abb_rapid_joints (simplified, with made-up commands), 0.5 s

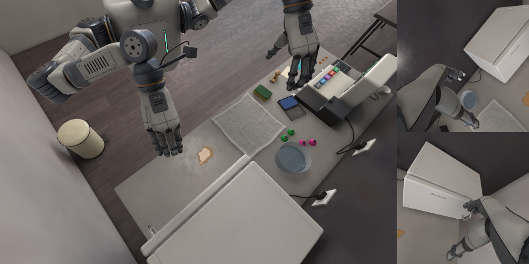R joints 103 26 -68 95 -111 101 -118, 488 -54 465, 0 0 -100, 100 0 0, 96, tips 15 -12 123, 21 106 124, 4 106 125, -13 107 122, -28 104 102. L joints -16 130 43 89 114 -74 26, 455 274 549, 0 0 -100, -100 0 0, 96, tips 15 12 123, 21 -106 124, 4 -106 125, -13 -107 122, -28 -104 102. Torso joints 782. Camera 722 -90 929, -40 20 -89, 36 93 5
T_ROB_R: MoveAbsJ [102.8,26.2,-68.3,94.8,-111.1,101.5,-117.6], v10, fine, tool0;
T_ROB_R: g_MoveTo 96.0;
T_ROB_R: Set_thumb [14.9,-12.0,123.1];
T_ROB_R: Set_index [21.1,105.6,124.2];
T_ROB_R: Set_middle [3.9,106.3,125.3];
T_ROB_R: Set_ring [-12.6,106.7,121.6];
T_ROB_R: Set_little [-28.2,104.3,102.2];
T_ROB_L: MoveAbsJ [-16.1,130.0,42.7,89.1,113.9,-74.4,26.2], v10, fine, tool0;
T_ROB_L: g_MoveTo 96.0;
T_ROB_L: Set_thumb [15.0,12.0,123.1];
T_ROB_L: Set_index [21.1,-105.6,124.2];
T_ROB_L: Set_middle [4.0,-106.2,125.3];
T_ROB_L: Set_ring [-12.6,-106.9,121.5];
T_ROB_L: Set_little [-28.2,-104.4,102.2];
Set_torso [781.8];

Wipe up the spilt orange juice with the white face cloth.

T_ROB_R: MoveAbsJ [102.7,26.1,-68.4,94.9,-111.2,101.4,-117.5], v10, fine, tool0;
T_ROB_L: MoveAbsJ [-14.7,123.5,41.2,97.3,107.9,-73.5,30.6], v80, fine, tool0;
T_ROB_L: g_MoveTo 72.8;
T_ROB_L: Set_thumb [15.2,-6.1,124.7];
T_ROB_L: Set_index [21.0,-88.6,126.0];
T_ROB_L: Set_middle [4.0,-91.1,125.4];
T_ROB_L: Set_ring [-12.5,-91.5,121.7];
T_ROB_L: Set_little [-28.2,-95.3,107.2];
